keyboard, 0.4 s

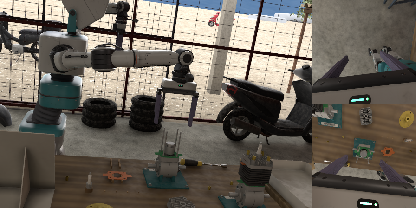R 123 385 1301, 0 100 0, -98 0 -17, 128. L -195 222 2021, 0 100 0, 18 0 -98, 128. Base. Camera 638, 3 24 97, 99 -14 0

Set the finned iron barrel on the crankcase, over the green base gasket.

B -52 0 -0.1
